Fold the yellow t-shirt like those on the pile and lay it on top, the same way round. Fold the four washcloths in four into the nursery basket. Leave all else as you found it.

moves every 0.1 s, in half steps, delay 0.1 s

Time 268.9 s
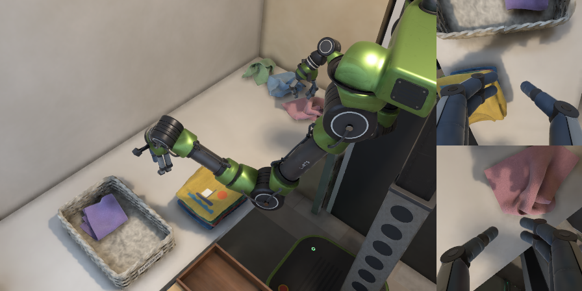C546 R594775591500600500600500508032t500475646i512524647m488524647e648751522 L458757477495600507445492583034t500526645i512475647m488475646e544743439

R490502532500516500500 L601504551497518498500
R489502534500514500500 L602506552497520498500
R490504532500514500500 L604506554497520498500
R490502532502514501500 L604508554497520498500
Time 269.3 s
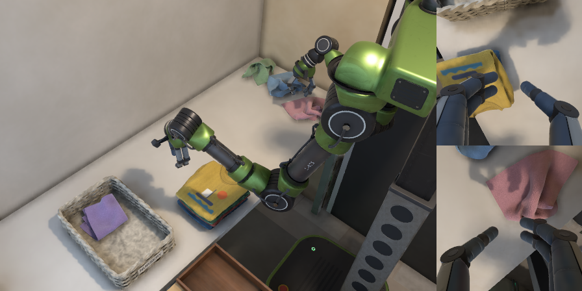C546 R592775596500600500600500500032t500475646i512524647m488524647e646750525 L473757485497600505454494588034t500526645i512475647m488475646e553746441

R490502532502514501500 L604506554498520499500
R489502529500514500500 L604508551498520499500
R489502529500514500500 L602508550500520497500
R490502528500512500500 L599508550498520496500
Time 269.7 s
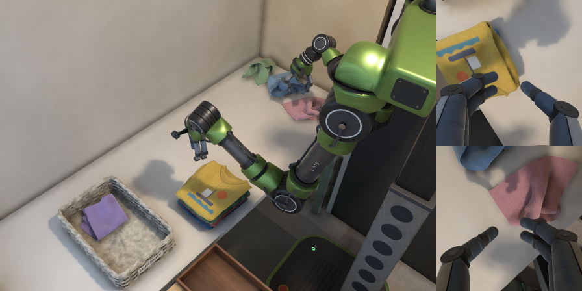C546 R590775601500600500600500492032t500475646i512524647m488524647e644750528 L488758493497600503463496593034t500526645i512475647m488475646e561748440

R492502526502512501500 L596508548498520496500
R493502524502512501500 L593508546497520498500
R493502524500512500500 L588508542498518499500
R494502523500510500500 L582506540498518499500
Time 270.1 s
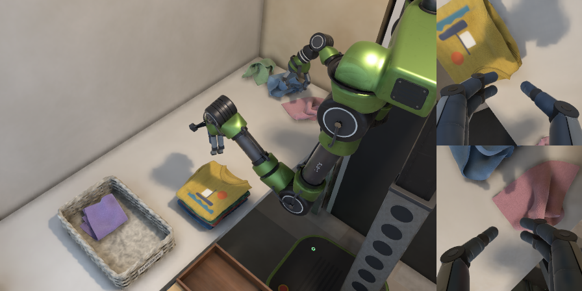C546 R589776606500600500599500486032t500475646i512524647m488524647e643749531 L503759501499600502473498596034t500526645i512475647m488475646e568750440

R493502520500510500500 L577506537498516499500
R494502515 L569506534498514499500
R494500515502508501500 L563506529498514499500
R496500512 L552504524
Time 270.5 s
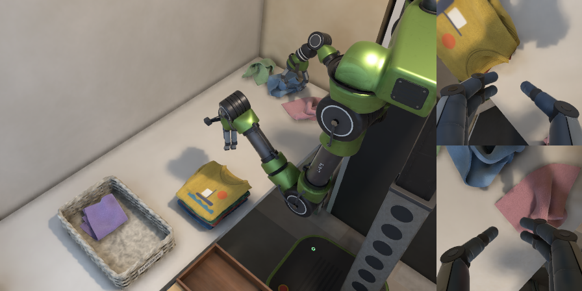C546 R587776609500600499598500481032t500475646i512524647m488524647e642749533 L515760507499600501482499598034t500526645i512475647m488475646e572750439

R498500510500506500500 L542504520501510498500
R498500506 L531502515
R499500504 L523502509501506498500
hold
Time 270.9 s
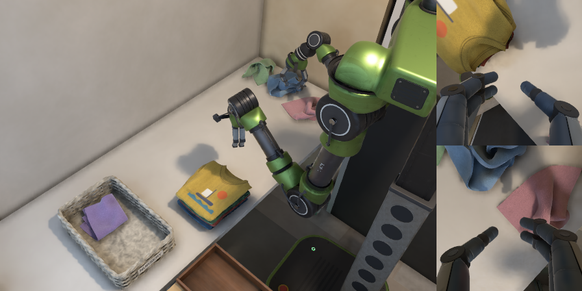C546 R587776611500600500597500478032t500475646i512524647m488524647e641749535 L522761511500600501487499599034t500526645i512475647m488475646e573750438

L509502501
hold
hold
hold
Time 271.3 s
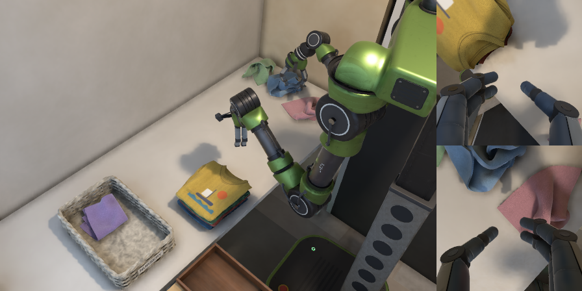C546 R587776611500600500597500477032t500475646i512524647m488524647e641749535 L524761511500600501488499599034t500526645i512475647m488475646e574751438

hold
hold
L500500497
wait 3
R501510498500502500500
R501520498
R500538500501506498500
R498554499501508498500
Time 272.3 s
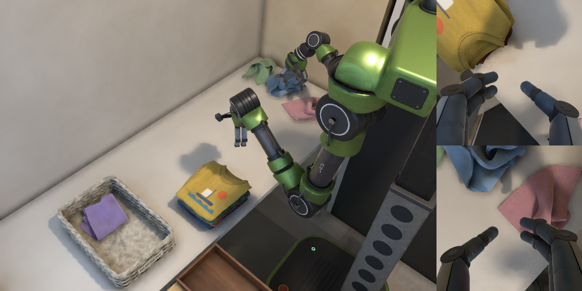C546 R587777611500600499597500477032t500475646i512524647m488524647e641749535 L523761511500600501488499599034t500526645i512475647m488475646e574751438

R498570499501510498500
R498580499500510500500
R500582500500510500500
R500582500501510498500
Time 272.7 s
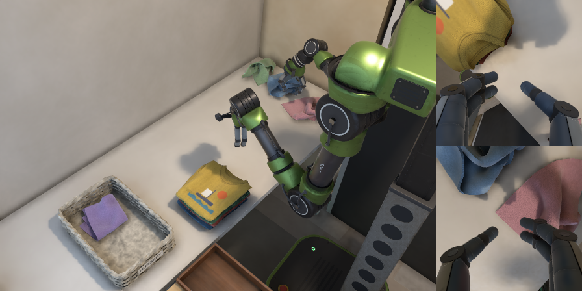C546 R586786611501600499596499473032t500475646i512524647m488524647e642749532 L523761511500600501488499599034t500526645i512475647m488475646e574751438

R500572500501508498500
R501562498501506498500
R501546498500504500500
R501536498
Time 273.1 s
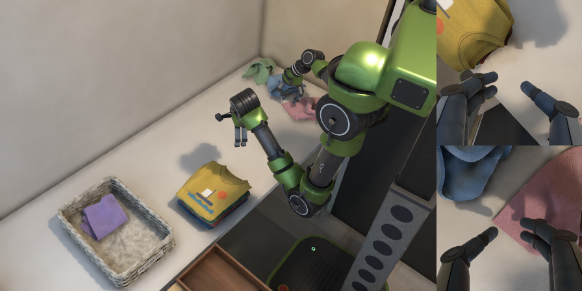C546 R586798612502600499595498468032t500475646i512524647m488524647e643749531 L523761511500600501488499599034t500526645i512475647m488475646e574751438

R501526498
R501522498
R501518498
R501514498
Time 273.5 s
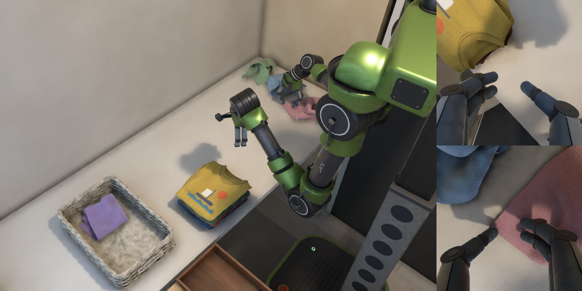C546 R586803612502600499594498467032t500475646i512524647m488524647e643750530 L523761511500600501488499599034t500526645i512475647m488475646e574751438

R501512498
hold
hold
hold
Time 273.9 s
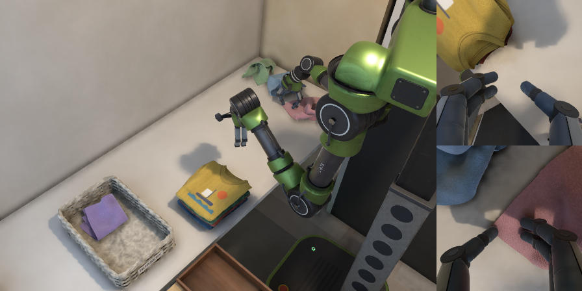C546 R586804612502600499594498467032t500475646i512524646m488524647e643750530 L523761511500600501488499599034t500526645i512475647m488475646e574750438

Rt500501500m500499500
Rt500504499i500497499m500496499
Rt500508498i500495499m500494499
Ri500494499
Rt500507498i500494499m500494499
Rt500506498i500494499m500494498
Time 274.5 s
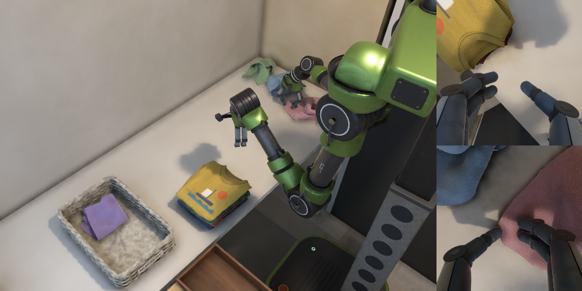C546 R586805612502600499594498467021t500482644i512520646m488519646e643750530 L523761511500600501488499599034t500526645i512475647m488475646e574751438

Rt500505499i500495499m500494499
hold
Rt500503500i500497500m500496500
Rt500503499i500496499m500496499
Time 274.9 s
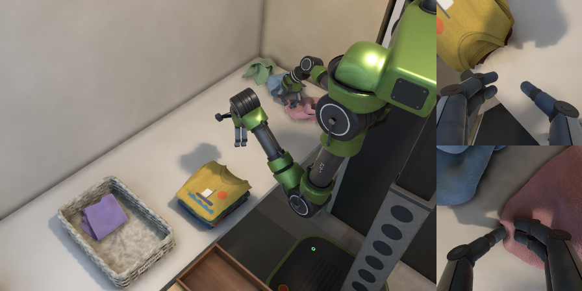C546 R586805612502600499594498467009t500487643i512514645m488513645e643750530 L523761511500600501488499599034t500526645i512475647m488475646e574751438

Rt500504499i500496499m500496499
R500502500t500504499i500496499m500496499
Rt500504499i500496499m500496499
Rt500507498i500494499m500494498
Rt500505498i500495499
Rt500510496i500492498m500491497
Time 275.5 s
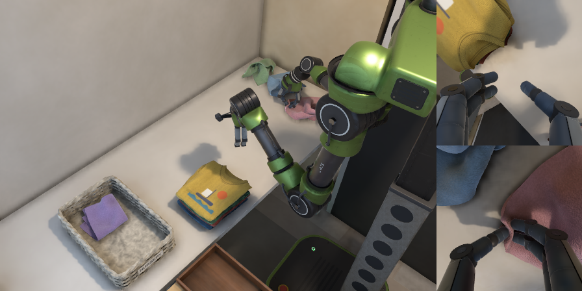C546 R586805612502600499594498467001t500491642i512510644m488510644e643750530 L523761511500600501488499599034t500526645i512475647m488475646e574751438

hold
Rt500515493i500488495m500487495
Ri500488495
Rt500520488i500483492m500483492
Rm500482492
Rt500522487i500482491m500481491
Ri500482491m500481491
Ri500481491
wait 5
R501490498
R502476497
R503454495
R507434493
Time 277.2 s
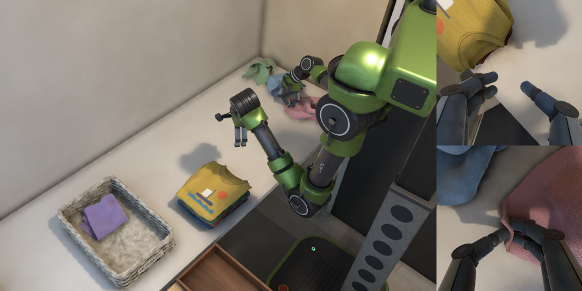C546 R586804612502600499594498467000t500492642i512508644m488508644e643750530 L523761511500600501488499599034t500526645i512475647m488475646e574751438

R509412491500498500500
R511400491t500522487
R511394491
R511392491500498500500
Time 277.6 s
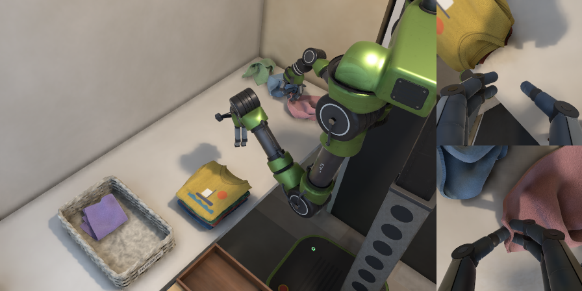C546 R587792611501600499595498468000t500493642i512508644m488508644e643750530 L523761511500600501488499599034t500526645i512475647m488475646e574751438

R511392488500498500500
R509392484500496500500
R507390480500496503500
R504388476502494504500
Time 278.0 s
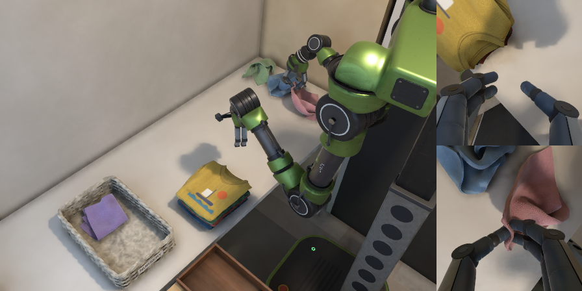C546 R588776609501600500595499469000t500493642i512508644m488508644e642749532 L523761511500600501488499599034t500526645i512475647m488475646e574751438

R502384472501494506500
R502384470503494507500
R500386466503492507500
R498392464503492507500
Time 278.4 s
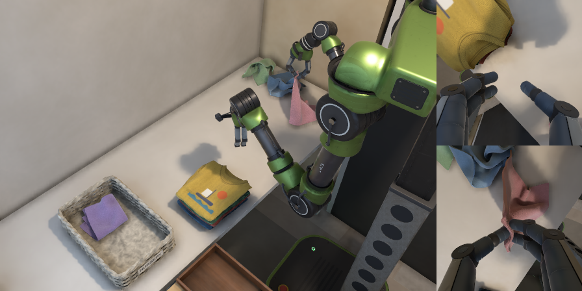C546 R589758606499600501596502472000t500493642i512508644m488508644e641748535 L523761511500600501488499599034t500526645i512475647m488475646e574751438

R496400461500492507500
R495412458499492509500
R492422453498490510500
R486430444495488511500m500481491
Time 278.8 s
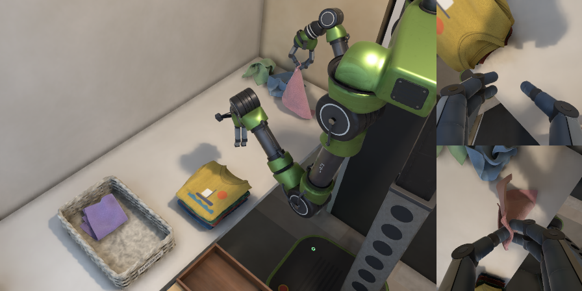C546 R588743600495600502597506475000t500492642i512508644m488508644e638747539 L523761511500600501488499599034t500526645i512475647m488475646e574751438

R479436432494486513500
R472440422492484514500
R466446413491484516500
R464450409490484518500
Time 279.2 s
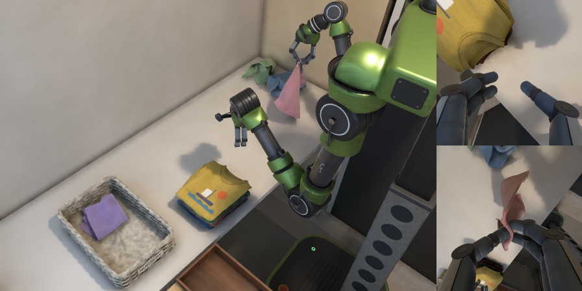C546 R585732591488599499598511482000t500492642i512508644m488508644e636746541 L523761511500600501488499599034t500526645i512475647m488475646e574751438

R463454410489484519500t500523486
R467462418488484516500
R473470434491486513500
R480480452493490510500
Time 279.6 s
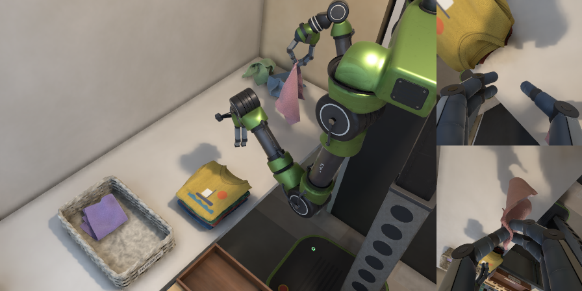C546 R579725578480598493597520489000t500492642i512508644m488508644e634746540 L523761511500600501488499599034t500526645i512475647m488475646e574751438

R487488469
hold
hold
hold
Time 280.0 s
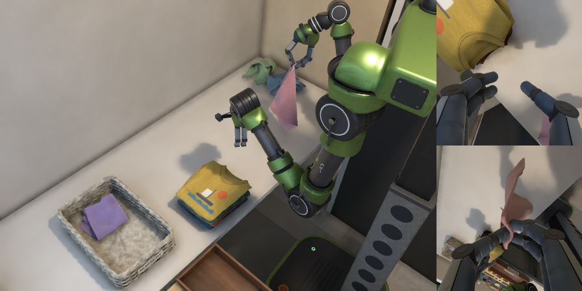C546 R576722572476597490597523493000t500492642i512508644m488508644e633746540 L523761511500600501488499599034t500526645i512475647m488475646e574751438

R501500498499500502500
hold
hold
hold
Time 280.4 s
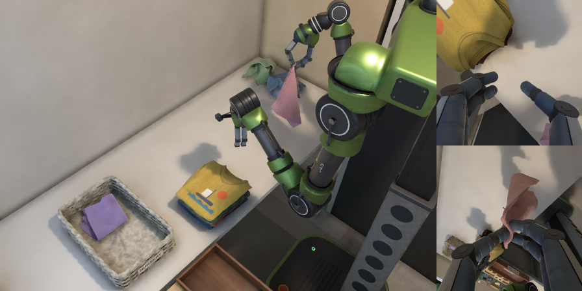C546 R576722571476596489597524493000t500492642i512508644m488508644e633746540 L523761511500600501488499599034t500526645i512475647m488475646e574751438

hold
hold
hold
hold
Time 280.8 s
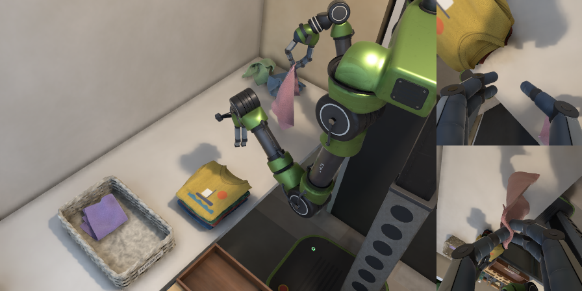C546 R576722571476596489597524493000t500492642i512508644m488508644e633746540 L523761511500600501488499599034t500526645i512475647m488475646e574751438

Rm500481490
hold
hold
hold
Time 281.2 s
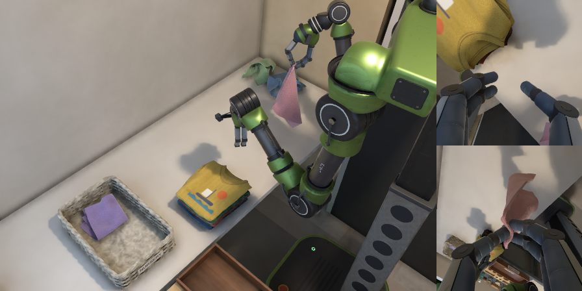C546 R576722571476596489597524493000t500492642i512508644m488508644e633746540 L523761511500600501488499599034t500526645i512475647m488475646e574751438

hold
hold
hold
hold
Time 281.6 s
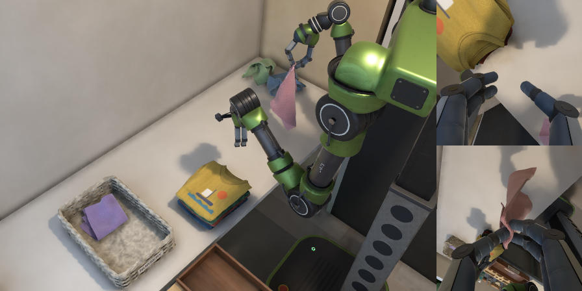C546 R576722571476596489597524493000t500492642i512508644m488508644e633746540 L523761511500600501488499599034t500526645i512475647m488475646e574751438

hold
hold
hold
hold
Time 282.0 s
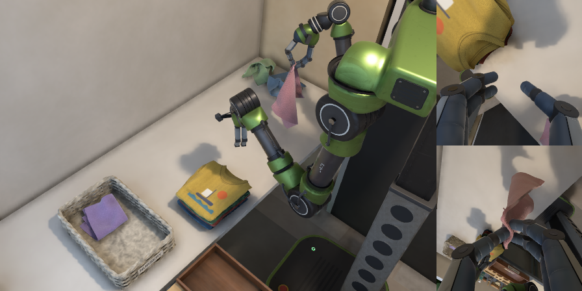C546 R576722571476596489597524493000t500492642i512508644m488508644e633746540 L523761511500600501488499599034t500526645i512475647m488475646e574751438

hold
hold
hold
hold
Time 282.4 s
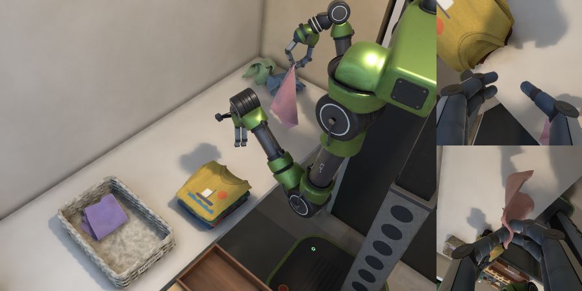C546 R576722571476596489597524493000t500492642i512508644m488508644e633746540 L523761511500600501488499599034t500526645i512475647m488475646e574751438

hold
hold
hold
hold
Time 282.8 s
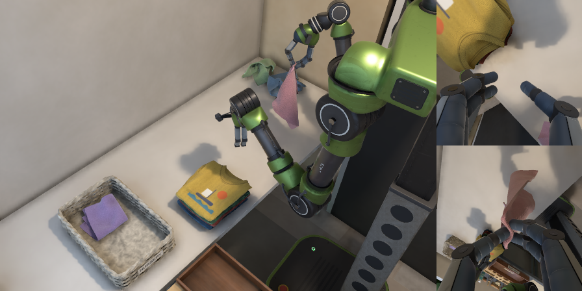C546 R576722571476596489597524493000t500492642i512508644m488508644e633746540 L523761511500600501488499599034t500526645i512475647m488475646e574751438

hold
hold
hold
hold
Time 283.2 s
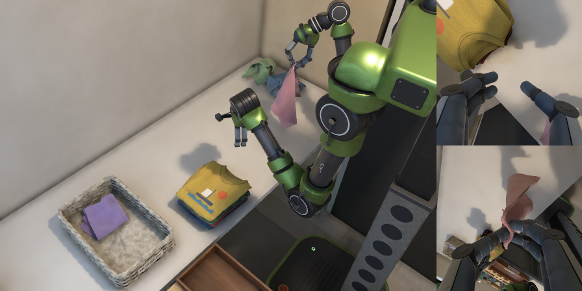C546 R576722571476596489597524493000t500492642i512508644m488508644e633746540 L523761511500600501488499599034t500526645i512475647m488475646e574751438

hold
hold
hold
hold
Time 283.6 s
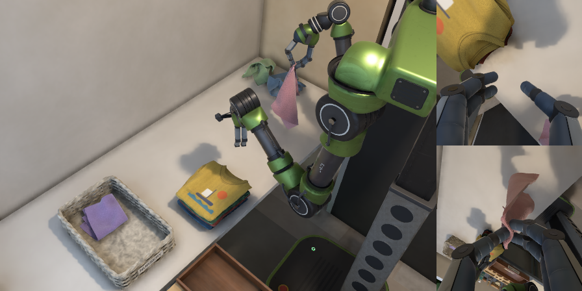C546 R576722571476596489597524493000t500492642i512508644m488508644e633746540 L523761511500600501488499599034t500526645i512475647m488475646e574751438

hold
hold
hold
hold
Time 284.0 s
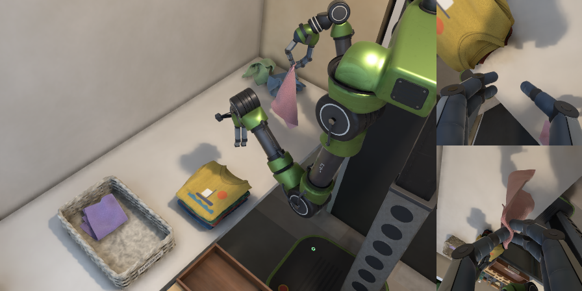C546 R576722571476596489597524493000t500492642i512508644m488508644e633746540 L523761511500600501488499599034t500526645i512475647m488475646e574751438

hold
hold
hold
hold
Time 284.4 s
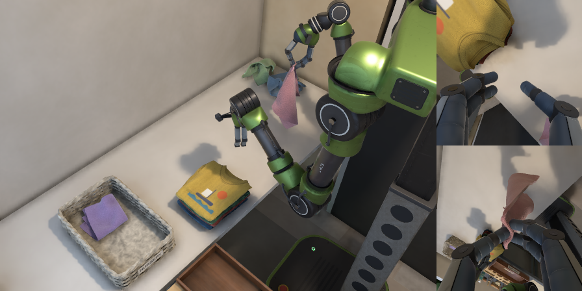C546 R576722571476596489597524493000t500492642i512508644m488508644e633746540 L523761511500600501488499599034t500526645i512475647m488475646e574751438

hold
hold
hold
hold
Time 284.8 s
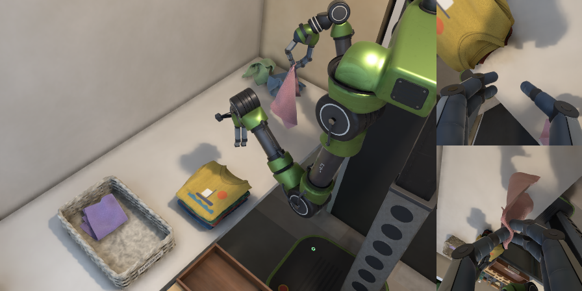C546 R576722571476596489597524493000t500492642i512508644m488508644e633746540 L523761511500600501488499599034t500526645i512475647m488475646e574751438

hold
hold
hold
hold
